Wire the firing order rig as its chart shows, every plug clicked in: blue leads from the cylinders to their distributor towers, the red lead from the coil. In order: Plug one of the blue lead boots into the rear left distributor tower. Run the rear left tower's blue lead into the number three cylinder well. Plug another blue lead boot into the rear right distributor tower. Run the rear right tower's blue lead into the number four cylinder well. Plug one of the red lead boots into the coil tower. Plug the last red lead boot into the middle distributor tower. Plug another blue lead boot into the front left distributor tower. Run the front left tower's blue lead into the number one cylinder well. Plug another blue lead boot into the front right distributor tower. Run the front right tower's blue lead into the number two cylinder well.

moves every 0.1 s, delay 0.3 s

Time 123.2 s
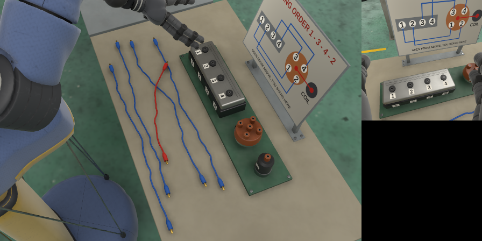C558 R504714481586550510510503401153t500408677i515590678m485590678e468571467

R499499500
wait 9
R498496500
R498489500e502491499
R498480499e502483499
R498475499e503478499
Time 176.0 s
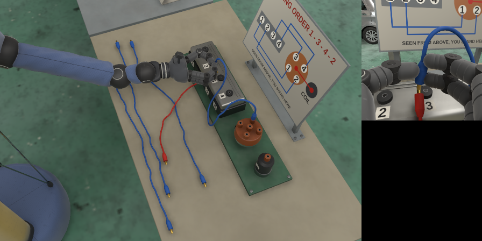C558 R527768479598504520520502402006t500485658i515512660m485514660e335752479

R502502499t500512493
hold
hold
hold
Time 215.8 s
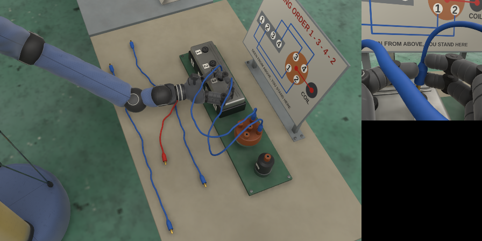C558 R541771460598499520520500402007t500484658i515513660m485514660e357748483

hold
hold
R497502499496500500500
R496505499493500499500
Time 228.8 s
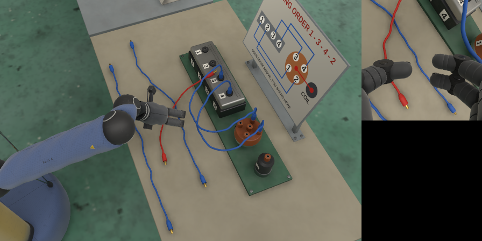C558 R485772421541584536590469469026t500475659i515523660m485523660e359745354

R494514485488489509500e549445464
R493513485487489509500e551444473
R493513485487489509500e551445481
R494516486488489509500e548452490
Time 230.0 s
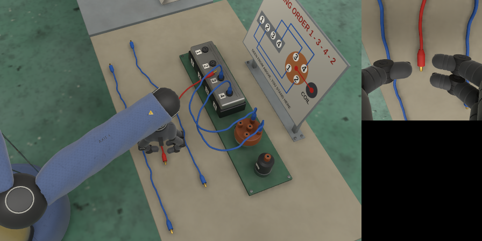C558 R478794403502600501599498517026t500475659i515523660m485523660e407689322

hold
hold
hold
hold
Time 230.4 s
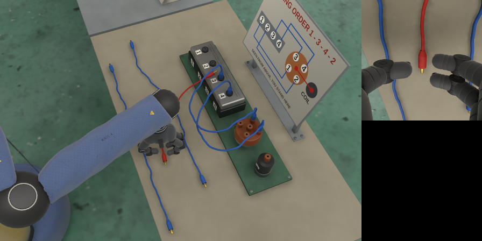C558 R477796402502600500598498518026t500475659i515523660m485523660e409687321

R500499503
hold
R499499502
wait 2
R499503501500499500500
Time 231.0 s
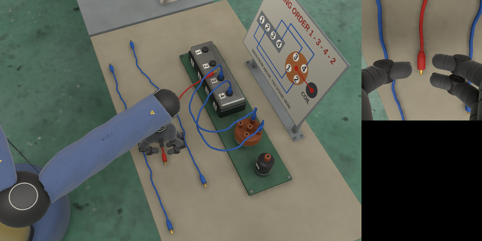C558 R478796403502600500598498518026t500475659i515523660m485523660e409687322

R499508500499498500500t500503499i500498499m500498499
R499515500499497500500t500502500i500498500m500498500
R499519501499497500500t500503499i500497499m500497499
R499519500t500506497i500495498m500495498
R499516501t500500501i500500501m500500501
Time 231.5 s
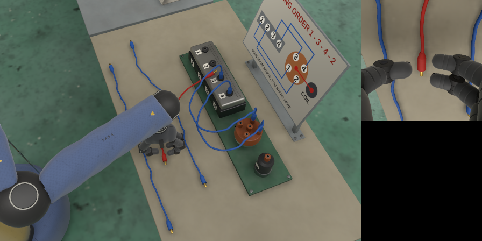C558 R477798403502600500598498519025t500476659i515523660m485523660e409688322

R499511501t500498501i500501501m500501501
R499507500
Ri500501500m500501500
hold
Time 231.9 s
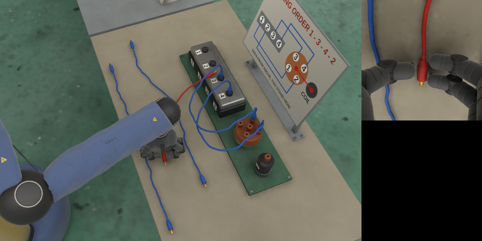C558 R477807403502600499598499522016t500480657i515519659m485519659e409691324

Rm500501500
Rt500498502i500501501
Rt500503502i500497501m500496501
Rt500504501i500496500
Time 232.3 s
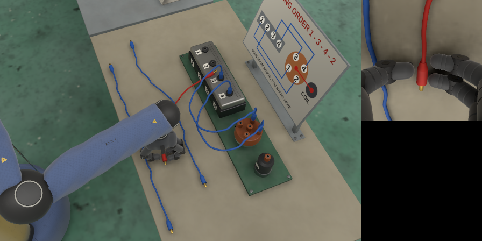C558 R477809403502600499598498521020t500478657i515521659m485521660e408692325

R499501501i500495500m500495500
Rt500503501i500495500m500495500
Rt500498501i500495500m500499500
Ri500495500
Ri500495500m500501500
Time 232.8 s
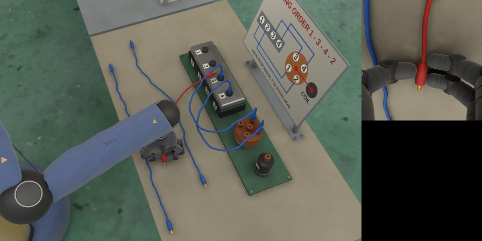C558 R477809403502600499598498521013t500482658i515516660m485517660e408692325

Ri500495500
Rt500502500i500498499m500498499
Rt500509496i500494496m500492496
Rt500516492i500489493m500486493
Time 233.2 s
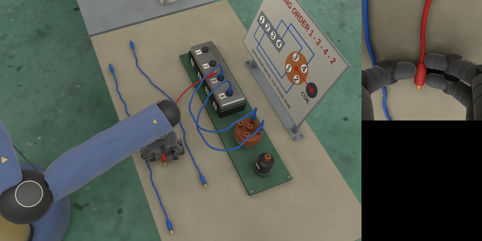C558 R478809403502600499598498521011t500481658i515512660m485516660e408692325

Rt500517491i500487493m500486493
Rm500486493
R498496501
R498492499
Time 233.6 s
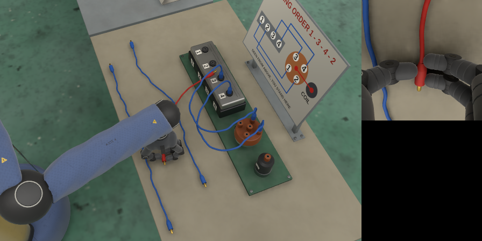C558 R478809403502600499598498521008t500483657i515511659m485515659e408692325

R495485494502500499500t500514492m500486493
R491480488504501498500t500511495i500489495m500489495
R486475479508503497500t500512494
R482474471511504496500t500513493i500487493m500487494
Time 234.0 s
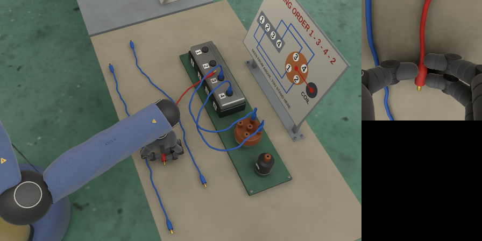C558 R477807402502600500598498521007t500484657i515512660m485515660e408692324

R478476466512504495500t500515491i500485491m500485492e440488460
R478478464513505495500t500516491m500484492e436488463
R480480463514505495500i500485491
R481481460515505494500
